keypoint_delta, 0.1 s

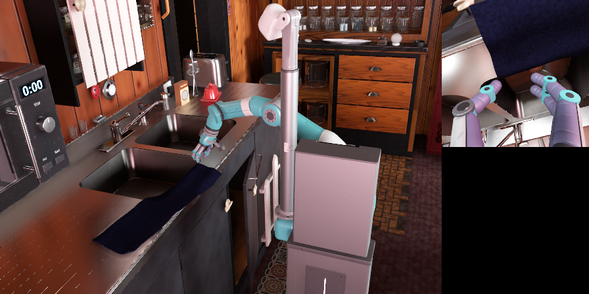R -143 862 1631, -39 92 12, -60 -15 -79, 39, tips 0 -26 123, 10 27 123, -10 27 123. Camera 1839, -3 45 89, 100 7 0

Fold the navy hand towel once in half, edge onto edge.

R499504501497497499512505505t500504499i500496500m500496500
